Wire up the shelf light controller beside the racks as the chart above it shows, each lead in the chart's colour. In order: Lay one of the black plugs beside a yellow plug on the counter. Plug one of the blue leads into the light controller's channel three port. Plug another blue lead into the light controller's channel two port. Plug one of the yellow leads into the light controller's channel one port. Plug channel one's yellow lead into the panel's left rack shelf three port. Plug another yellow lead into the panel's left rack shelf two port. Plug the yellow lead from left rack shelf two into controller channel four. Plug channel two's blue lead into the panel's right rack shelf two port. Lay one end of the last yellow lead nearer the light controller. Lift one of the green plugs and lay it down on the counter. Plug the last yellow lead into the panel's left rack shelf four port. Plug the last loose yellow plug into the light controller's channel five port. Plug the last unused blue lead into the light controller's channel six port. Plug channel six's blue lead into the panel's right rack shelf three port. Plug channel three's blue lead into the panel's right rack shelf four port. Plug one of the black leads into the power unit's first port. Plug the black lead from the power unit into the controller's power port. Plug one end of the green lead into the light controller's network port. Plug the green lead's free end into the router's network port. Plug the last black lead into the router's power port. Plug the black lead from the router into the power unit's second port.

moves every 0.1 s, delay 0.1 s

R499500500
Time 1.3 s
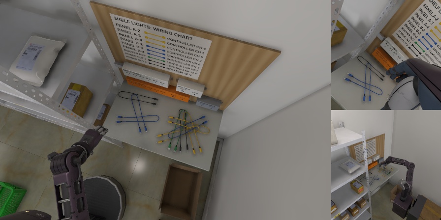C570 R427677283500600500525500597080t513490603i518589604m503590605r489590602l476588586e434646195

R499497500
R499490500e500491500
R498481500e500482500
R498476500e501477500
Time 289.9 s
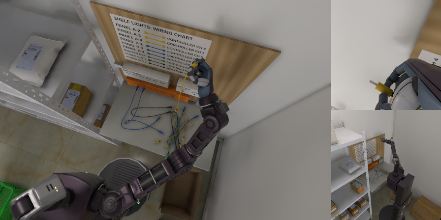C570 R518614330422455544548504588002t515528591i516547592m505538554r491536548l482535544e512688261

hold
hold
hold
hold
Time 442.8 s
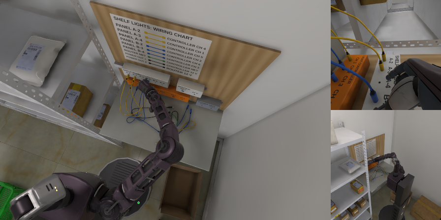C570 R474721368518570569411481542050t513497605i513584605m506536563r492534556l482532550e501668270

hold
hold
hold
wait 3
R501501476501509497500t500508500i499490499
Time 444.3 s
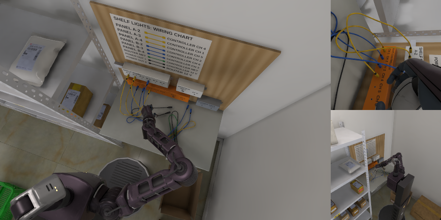C570 R482737331548575546431499572019t514516591i514561591m506536563r492534556l482532550e515672249

R516544452484510504500t500499500e515542467
R516545454485510507500t500501500e511537466
R516546457486511510500t500504500
R516546462490512516500t500501499i500498499
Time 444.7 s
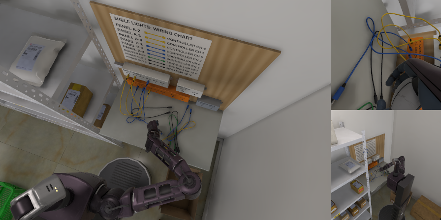C570 R488754311548585523441511580016t514518591i514557592m506536563r492534556l482532550e521687236

R513543469495511519500t501505498i501494498m500500498r500500498l500500498
R509530480500508518500t500501500i500499500m499500500r500500499l500500499
R504515491503505513500t501505499i501497499m500500499r500500498l500501499
R500504498503503507500t500500501i499503501m500500501r500500501l500500501
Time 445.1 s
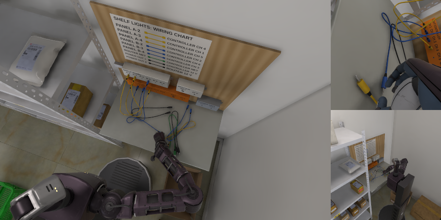C570 R493771297529595510451506587010t514522589i515553590m506536561r492534555l482532549e522695224

hold
R499500501i499503501
hold
hold
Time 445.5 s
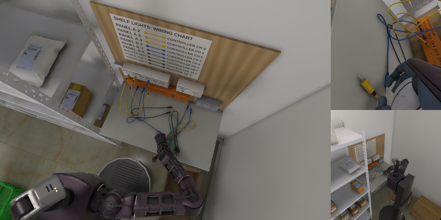C570 R493772297523597512453500588011t514523590i514556591m506536562r492533555l482533550e522695221

R495503499t500502500i500498500
R491507497t501506498i501494498m500500498r500500498l500501498
R491511497t500503499i500497499m499500500r500500499l500500499
R493512498t501507497i501494497m500500498r500501498l500500498
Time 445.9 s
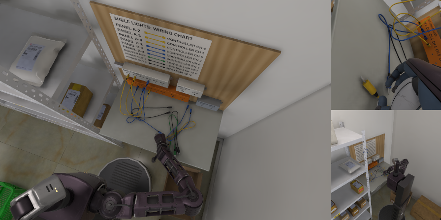C570 R492774297523597512453500588008t514524590i515554591m506536562r492534555l482533550e522696222

R496512499t500498501i500502501m500500501r500500501l500500501
R498511499
R499509500
R499507500
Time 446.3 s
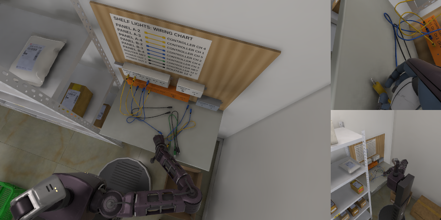C570 R490779296523597512453500588006t515526590i515553591m505536562r492534555l482533549e522699224

R499505500
hold
hold
Rt500505500i500496501
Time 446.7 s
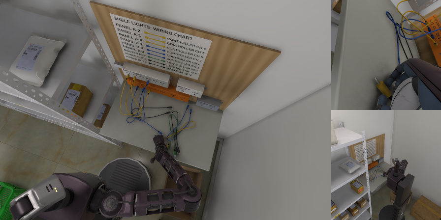C570 R490780296523596512453500588008t515525590i515554591m505536562r492534555l482533550e522700225

hold
R500501499499500500500
Ri500496501
Rt500498500i500499500
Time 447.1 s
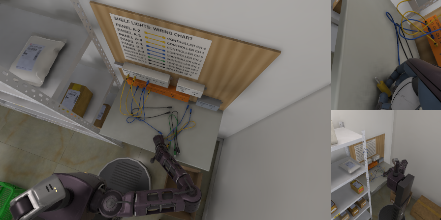C570 R490780296523597512453500588002t515529590i515551591m505536562r492534555l482533550e522700225

Rt500501499i500497499m500500498r500500498l500500498
Rm500500497l501500498
R500499500500500500500t501504498i501496499r500500497
R499498500m500500497l501500498
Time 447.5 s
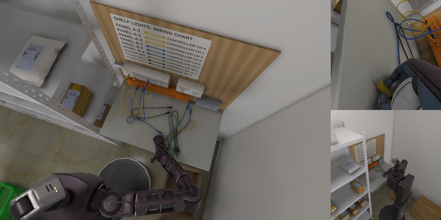C570 R490780296523597512453500588002t514528590i515549591m505536560r492534554l482533548e522700225

R499497500m500500497r500500498
Rt500502500i500498500r500500498l500500498
Rm500501498r500501498
Rl500501499
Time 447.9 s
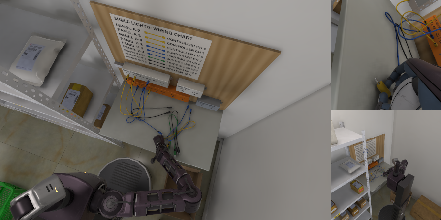C570 R490780296523597512453500588002t515528590i516549592m505536557r492533551l482533546e522699224

Ri500498499m500501500
R499501500m500500501
hold
R499502500
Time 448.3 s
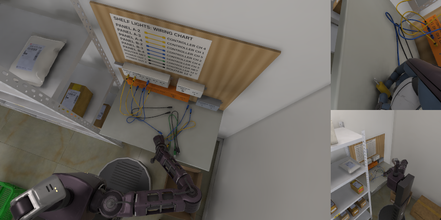C570 R490780296523597512453500588002t515528590i515549592m505537557r492534550l482534545e522699224

R499502500
R499502500
hold
hold
R499500500
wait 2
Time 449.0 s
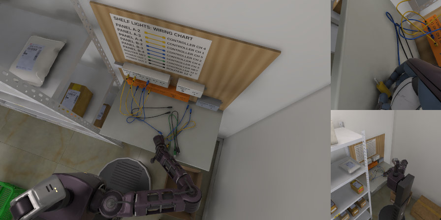C570 R490780296523597512453500588002t515528590i515549591m505537557r492534550l482534545e522700224

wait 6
Rt500501500i500499500
Rt500499500i500501500
Rt500496500i500504500
hold
hold
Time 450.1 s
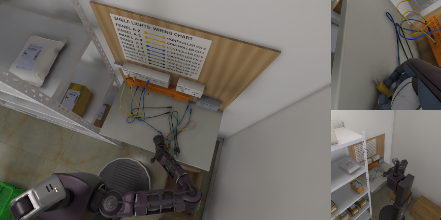C570 R490780296523597512453500588005t514526590i515551591m505537557r492534550l482534545e522700224

Ri499502500
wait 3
R499501500
R500503500i500500501
hold
hold
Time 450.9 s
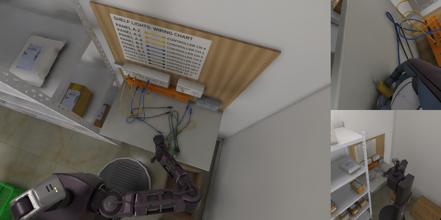C570 R490780296523597512453500588008t514524590i515553591m505537557r492534550l482534545e522700225

Rt500504501i500496502m500499506r500499505l500499505
Ri500496501
hold
Rt500503500i500496501
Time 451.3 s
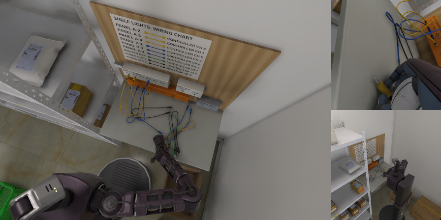C570 R490780296522597512452500588003t514527590i515550591m505536562r492533555l482533550e522700225

Rt500499500i500499500m500501500
Rt501501499i501497499m500500498r500501498l500500498
Rt501502498m500500497r500500497
Rt501503499i501496499
R499502499i500497500m500500497r500500498l501500498
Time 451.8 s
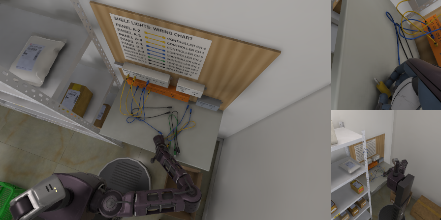C570 R490780296523597512453500588002t514527590i516549590m506536561r492534553l482533549e522700225

R499500499m500500497r500500498
R499498499
Rt500504499i500496499m500500497r499500498l500500498
hold
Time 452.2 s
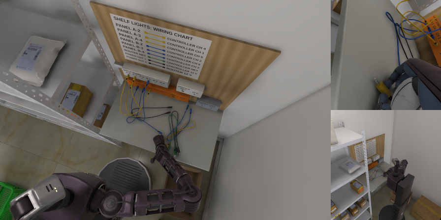C570 R490780296522597512453500588002t515527590i515548591m506536557r492534551l483533547e522700224

Rt500502499i500498499m500501499r500501499
Rl500501499
Rr500501500l500501500
R499498500m500500501
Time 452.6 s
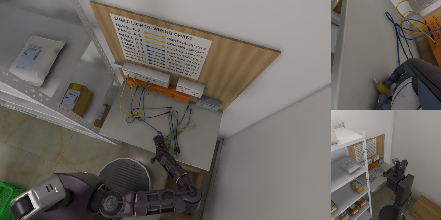C570 R490780296523597512453500588002t514527590i515548591m506537556r492534550l482533545e522700224

R499496500
R498490499501500500500
R494481497503500500500
R492465497503505502500
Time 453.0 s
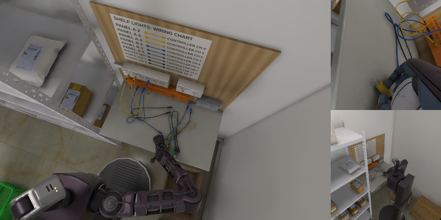C570 R490778296523597512453500588003t514527590i515548591m506537556r492534550l482534546e522699223

R492445499502514506500
R493432503501523510500
R495426509502528513500
R502428515503530514500t501503500i501497499r500500501
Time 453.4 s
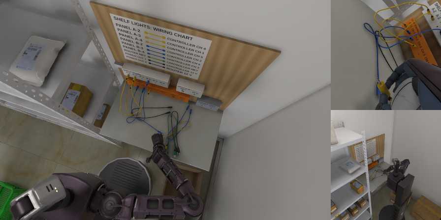C570 R488759296518598512468494595003t514527590i515548591m506537556r492535550l482534546e522694216

R512430520505531516500t501503499i501496498
R519433521507530517500t501504499m500500499r500501500
R522435521509529519500t500505498i500495498r500501499l500500499
R523437521511528520500m500500498r500501498e498485500
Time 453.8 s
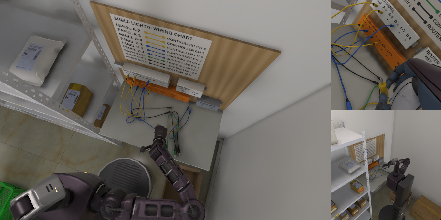C570 R491731302502599515512485598002t515527590i516548591m506537556r492535551l482534546e522689214

R523438521512528521500e499485503
R524438520513528521500l500500499
R524440518513527521500
R523431517515523515500
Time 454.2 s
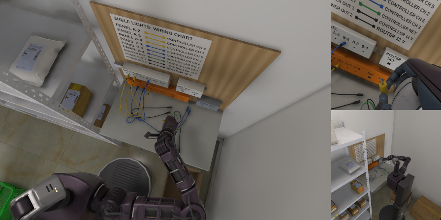C570 R501706311483593534553480582002t514528590i515548592m506537555r492536549l482534544e522684216

R521415518518517504500
R517393515522514495500e495470519
R512377510526513492500e492464520
R506368502528512493500e488459520
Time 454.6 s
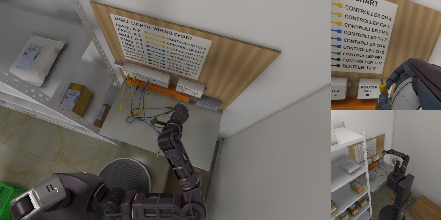C570 R510672318486579559574469560002t514528590i515548592m506537554r492536549l482534544e521676222

R501363495531511495500e483456522
R498384493527509496500e483462518
R497419494520506498500e486473513
R498456497511503499500
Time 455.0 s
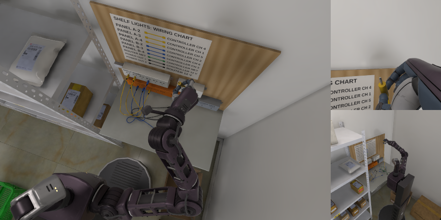C570 R512621318501552585578446532002t514528590i515548592m506537554r492536549l482534544e515659230

R500482499505502499500
R500496500502501499500
hold
Rt501503499i501497498
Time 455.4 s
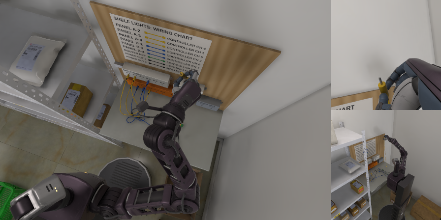C570 R512609318504544590578443524002t514527590i515548592m506537554r492536549l482534544e513655232

Rm500500501r500500501l501500501
Rt501502499m500500502
Rr500499502
R498500501l500500501
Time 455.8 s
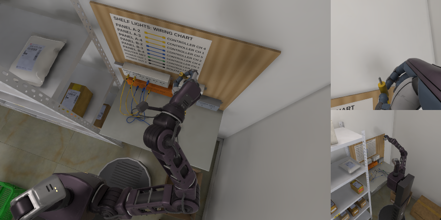C570 R512609318504543590578443524002t515527591i516548591m506537555r492535549l482534545e513655232

hold
R498500500
hold
hold
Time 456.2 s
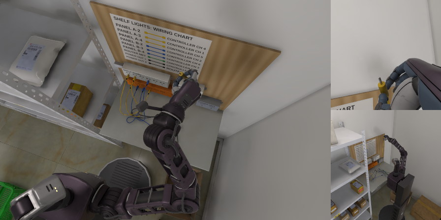C570 R512610318504543590578442524003t515527591i516548591m506537556r492535551l482534546e513655232

hold
hold
hold
hold
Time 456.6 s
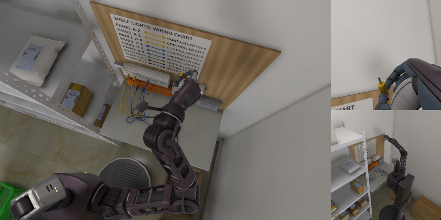C570 R512610318504543590578443524003t515527591i516548591m506537556r492535551l482534546e513655232

hold
hold
hold
hold
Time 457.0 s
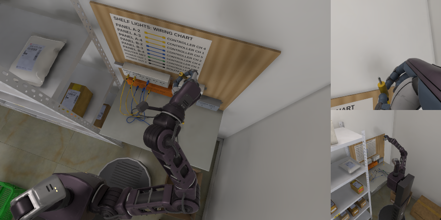C570 R512610318504543590578443524003t515527591i516548591m506537556r492535551l482534546e513655232

hold
hold
hold
hold
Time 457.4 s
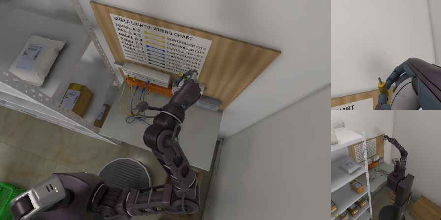C570 R512610318504543590578443524003t515527591i516548591m506537556r492535551l482534546e513655232

hold
hold
hold
hold
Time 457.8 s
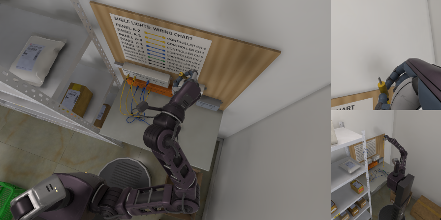C570 R512610318504543590578443524003t515527591i516548591m506537556r492535551l482534546e513655232

hold
hold
hold
hold
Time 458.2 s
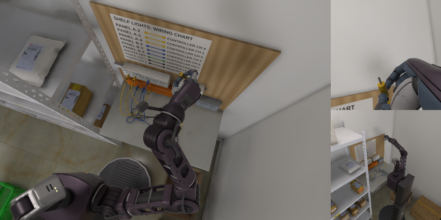C570 R512610318504543590578443524003t515527591i516548591m506537556r492535551l482534546e513655232

hold
hold
hold
hold
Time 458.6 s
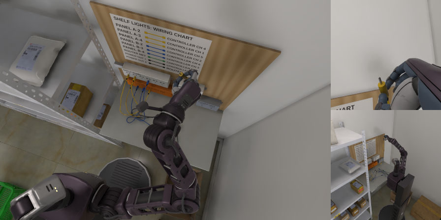C570 R512610318504543590578443524003t515527591i516548591m506537556r492535551l482534546e513655232

hold
hold
hold
hold
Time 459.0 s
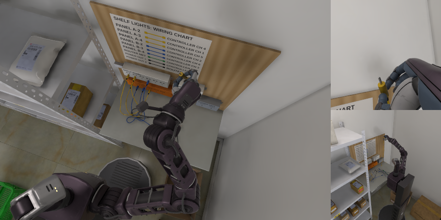C570 R512610318504543590578443524003t515527591i516548591m506537556r492535551l482534546e513655232

hold
hold
hold
hold
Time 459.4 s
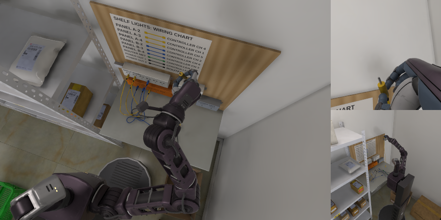C570 R512610318504543590578443524003t515527591i516548591m506537556r492535551l482534546e513655232

hold
hold
hold
hold
